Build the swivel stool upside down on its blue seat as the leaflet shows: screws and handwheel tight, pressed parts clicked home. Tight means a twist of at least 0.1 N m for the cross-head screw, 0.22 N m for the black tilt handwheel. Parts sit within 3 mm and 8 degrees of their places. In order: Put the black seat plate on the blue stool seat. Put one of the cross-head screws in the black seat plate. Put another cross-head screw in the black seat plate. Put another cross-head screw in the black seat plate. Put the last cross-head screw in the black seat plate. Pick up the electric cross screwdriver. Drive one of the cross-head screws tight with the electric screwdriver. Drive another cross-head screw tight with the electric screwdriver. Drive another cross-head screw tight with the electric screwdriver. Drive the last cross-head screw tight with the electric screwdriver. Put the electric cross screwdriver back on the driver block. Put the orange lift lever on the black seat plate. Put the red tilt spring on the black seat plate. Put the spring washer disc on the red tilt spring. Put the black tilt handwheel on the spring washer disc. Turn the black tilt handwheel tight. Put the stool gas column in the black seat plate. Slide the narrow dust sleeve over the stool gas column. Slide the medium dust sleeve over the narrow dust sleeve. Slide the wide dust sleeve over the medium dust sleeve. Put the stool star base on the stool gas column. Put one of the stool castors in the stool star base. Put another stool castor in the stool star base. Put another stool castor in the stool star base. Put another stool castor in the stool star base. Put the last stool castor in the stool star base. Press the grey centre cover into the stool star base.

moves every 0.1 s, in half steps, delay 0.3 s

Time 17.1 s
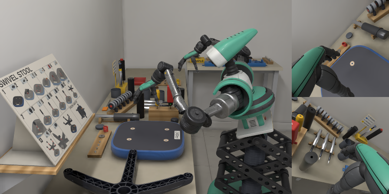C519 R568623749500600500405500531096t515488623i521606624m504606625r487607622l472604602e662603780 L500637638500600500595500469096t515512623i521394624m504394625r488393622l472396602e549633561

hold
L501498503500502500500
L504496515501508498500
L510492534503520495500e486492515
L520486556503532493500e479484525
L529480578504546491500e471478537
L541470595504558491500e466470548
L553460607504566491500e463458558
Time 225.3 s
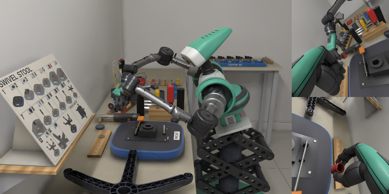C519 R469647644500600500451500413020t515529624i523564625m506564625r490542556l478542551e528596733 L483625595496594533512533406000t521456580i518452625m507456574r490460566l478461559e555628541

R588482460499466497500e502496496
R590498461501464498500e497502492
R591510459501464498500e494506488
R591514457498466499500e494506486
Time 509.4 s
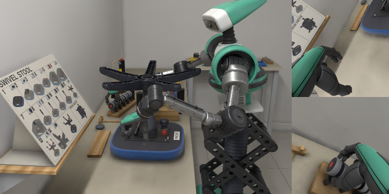C519 R441672729484598515411479540051t515517625i524582626m506583626r490540566l479539559e554616724 L490628508500600501576501435072t515497624i524410625m507410625r490460566l479461559e577615515

Rt504541486i498479497m499479494l501501497
R500498500r500500497
Rt504541485i499477496m500479495r500500497l500500498
R500500500500500500500r500500497l500500498
Rr500500497l500500498
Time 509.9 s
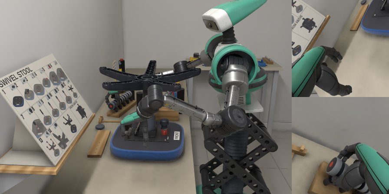C519 R441673729484598515411479540046t515519624i523581625m506580625r490540564l479539558e555616724 L489628508500600501576501435072t515497624i524410625m507410625r490460566l479461559e577615515

Rt504541484r500500497l501501498
hold
R502498501r500501497l500501498
R502486501
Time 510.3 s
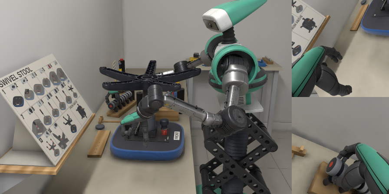C519 R441672729483597515411478540044t515520624i524580625m507578625r490540560l479540555e555616724 L490628508499600501576501435072t515497624i524410625m507410625r490460566l479461559e577615515

R500468500t504541483i498478495m499474491l500500498
R498442499498498499500e500478522
R499422497499492502500r499501499l500501499e507472532
R500408491500480509500
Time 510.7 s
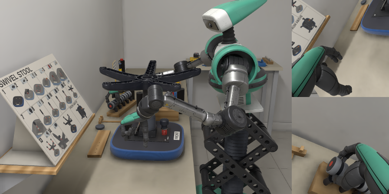C519 R441672729483597515411478540041t516522624i524577625m507579626r491541557l479541552e555616724 L489628508500600501576501435072t515497624i524410625m507410625r490460566l479461559e577615515

R496400485500470513500
R497398483501466516500t505542483i497478495r500502499 L500500500
R496396480501466516500
R495396482499466515500
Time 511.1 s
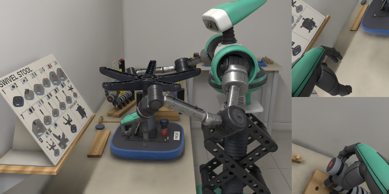C519 R441656728479597514409475534041t515522624i525577625m507579626r490542556l478542551e557611731 L489628508500600501576501435072t515497624i524410625m507410625r490460566l479461559e576615515

R495396482499464515500e513462528
R497396483501464516500e512462526
R497396483500466518500e508466521
R497398483498466517500
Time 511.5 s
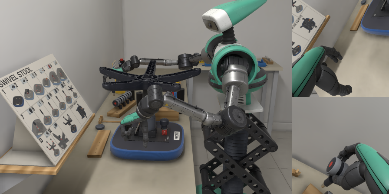C519 R440635723465593508407465510041t515522624i524577625m507579626r490543556l478542551e561606738 L489628508500600501576501435072t515497624i524410625m507410625r490460566l479461559e576615515

R495398482499466515500
R495398482501466516500
R496400476501466516500
R495406464500470513500
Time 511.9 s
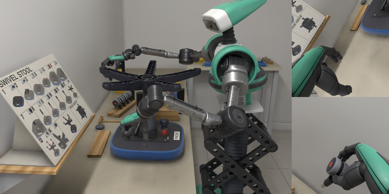C519 R439613719453588498413453486041t515522624i524577625m507579626r490543555l478542551e563599743 L489628508500600501576501435072t515497624i524410625m507410625r490460566l479461559e576615515

R494414448501480507500
R490424429503498495500
R489432413502512486500
R492440401502516483500e451444454
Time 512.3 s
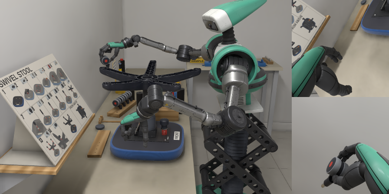C519 R438591713446583486424445466041t515522624i524577625m507579626r490543555l478542551e559593741 L489628508499600500576501435072t515497624i524410625m507410625r490460566l479461559e576615515

R494448397503516484500
R496452396503516484500
R498458397502514486500
R502460394504514487500
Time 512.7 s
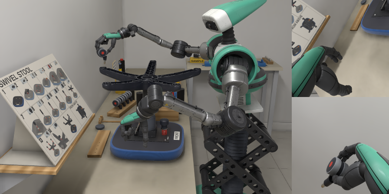C519 R436577696452587489419451468041t515522624i524577625m507579626r490543555l478542551e550584733 L489628508500600500576501435072t515497624i524410625m507410625r490460566l479461559e576615515

R502462394504512487500
R504462395503512488500
R505470402502512487500
R506490423503510490500e489466430
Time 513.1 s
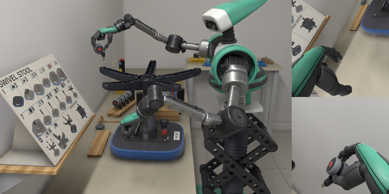C519 R436568674462592496411462477041t515522624i524577625m507579626r490543555l478542551e540574718 L489628508500600500576501435072t515497624i524410625m507410625r490460566l479461559e576615515

R503510448503506495500e497486461
R500524478e498508490
R500528496t506542483e498514508
R501518503
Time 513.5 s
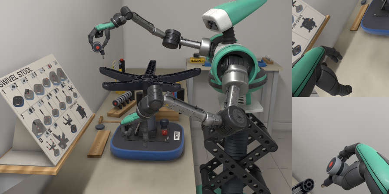C519 R437563654470595501406471484041t515522624i524577625m507579626r490543555l478542551e536564700 L489628507500600501576501435072t515497624i524410625m507410625r490460566l479461559e576615515

R502504501
hold
hold
R503500499496500503500
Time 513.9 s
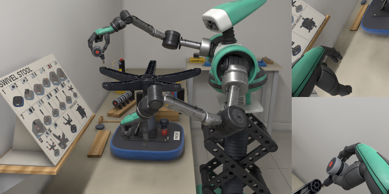C519 R437568651471596502405472484041t515522624i524577625m507579626r490543555l478542551e535566700 L489628508500600501576501435072t515497624i524410625m507410625r490460566l479461559e576615515

R504502500495500506500
R505504498494500508500
R506504496494500508500
R506502496494500508500
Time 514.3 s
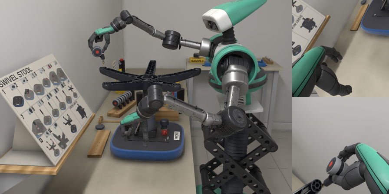C519 R437568650470595501406471485041t515522624i524577625m507579626r490543555l478542551e535566700 L489628508499600501576501435072t515497624i524410625m507410625r490460566l479461559e576615515

R505502498495500506500
R503500499
hold
hold
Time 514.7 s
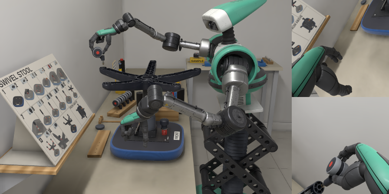C519 R438569650464593497408464486041t515522624i524577625m507579626r490543555l478542551e536570705 L489628508500600501576501435072t515497624i524410625m507410625r490460566l479461559e576615515

R500502500
R500506500
R499508502
R499510502
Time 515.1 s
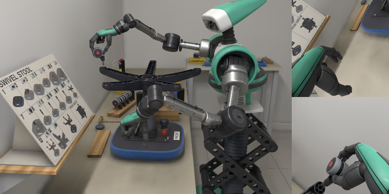C519 R438569649463593496408463487041t515522624i524577625m507579626r490543555l478542551e536570706 L489628508500600501576501435072t515497624i524410625m507410625r490460566l479461559e576615515

R499510502
R500510500
R500508500
R500508500
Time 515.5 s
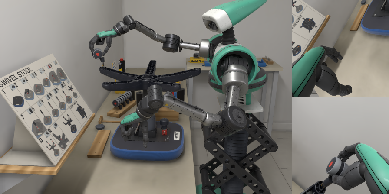C519 R438572650463593496408463486041t515522624i524577625m507579626r490543555l478542551e536571706 L489628508500600501576501435072t515497624i524410625m507410625r490460566l479461559e576615515

R502510501
R502510501
R500510500
R500510500
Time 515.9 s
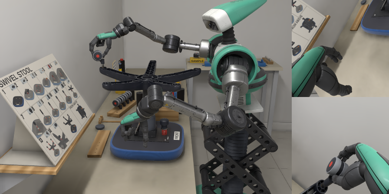C519 R438574649463593496408463486041t515522624i524577625m507579626r490543555l478542551e536573707 L489628508500600501576501435072t515497624i524410625m507410625r490460566l479461559e576615515

R501510498
R501508498
R501506498
hold
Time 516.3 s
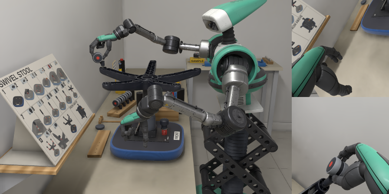C519 R438576650463593496408463487041t515522624i524577625m507579626r490543555l478542551e536574707 L489628508500600501576501435072t515497624i524410625m507410625r490460566l479461559e576615515

hold
R502500501t506545481i498476495m499473489
R502504501t507547478i497475494m499472488
R502510501m498471488
R504514502i497474494m498471488
R504518502
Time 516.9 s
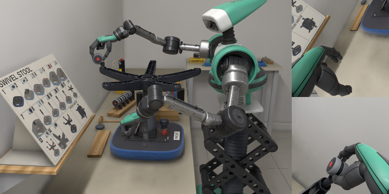C519 R438577649463593496408463486041t515522624i524577625m507579626r490543555l478542551e536575708 L489628508500600501576501435072t515497624i524410625m507410625r490460566l479461559e576615515

R504520502
R504524500t506544480i498470493m500469487
R504528500
R504532502t505544479i498470492m500470489
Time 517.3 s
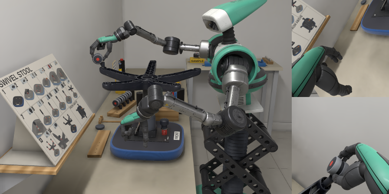C519 R438578649462593495408462487041t516524624i523580626m505580626r490543555l478542551e536576709 L489628508499600501576501435072t515497624i524410625m507410625r490460566l479461559e576615515

R504536502
R504540502
R504542502
R504544502
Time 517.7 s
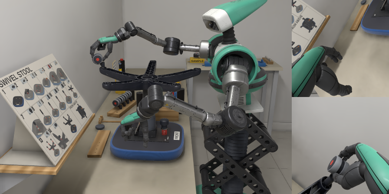C519 R439578649461592495409461486041t516527623i523582626m505583626r490543555l478542551e537577710 L490628508499600501576501435072t515497624i524410625m507410625r490460566l479461559e576615515

R504546502t505538481
R502546501
R497502501500500500500
hold
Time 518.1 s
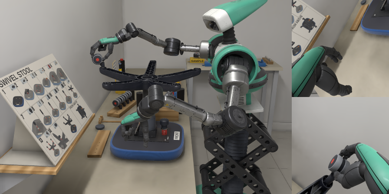C519 R439579650460591495410459487040t515531622i523587625m505587626r490543555l478542551e537578711 L490628508499600501576501435072t515497624i524410625m507410625r490460566l479461559e576615515

R497504501 L497500501
Ri499468493m501468489
hold
hold
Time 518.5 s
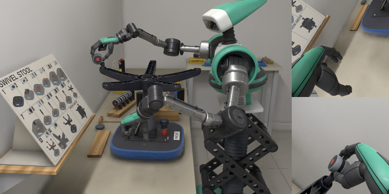C519 R439579650458591495410458487040t515529623i523585625m505585627r490543555l478542551e537579711 L489628508500600501576501435072t515497624i524410625m507410625r490460566l479461559e576615515

Rt504538482i498470495m500470491
R503504499t501520494i499485499m500485497
R504498500t499500500i499500500m499500500
R509484500t500499500i500501500m500501500
R517466502t500498500i500501500m500502500
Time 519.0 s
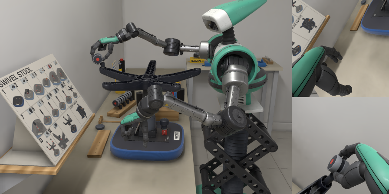C519 R439579650459591495410458487040t516529623i524585626m506585627r490543555l478542551e537578711 L489628508499600500576501435072t515497624i524410625m507410625r490460566l479461559e576615515

R526442506t500498500i500502500m500502500
R529432514501502498500t500493500i500504500m500504499r500499502l500499501
R518436531501514494500t500481501i500510500m500508499r500498504l501498503
R506448547502528487500t499476501i500514500m500512499r500497505l501498506
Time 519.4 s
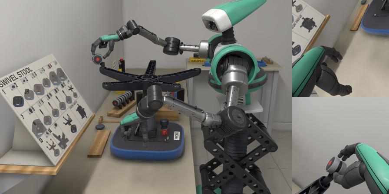C519 R441574650459591495410459487044t516527623i524586626m506587627r490543555l478542551e537577711 L489628508500600501576501435072t515497624i524410625m507410625r490460566l479461559e576615515

R497464556502534486500t499475501i500514499m500516499r500498506l500500504
R495482562502532486500t499482500i500509498r500499504l500499503e502464487
R498516568503524490500m500506499l500500502e507490517
R501548576503516495500i500501500m500499500r500500502
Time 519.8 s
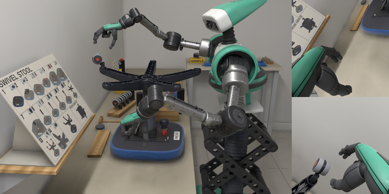C519 R445562658464593501407464499076t515508624i524600626m506597626r490541560l479540555e538569711 L489628508499600501576501435072t515497624i524410625m507410625r490460566l479461559e576615515

R503572572502510496500i500501500m500497500r500500502l500500502
R505582569500508496500i500501500m500496500r500500502
R506586563499508497500i500497501m500496500r500500502
R505586560501506498500i500496500l501500501
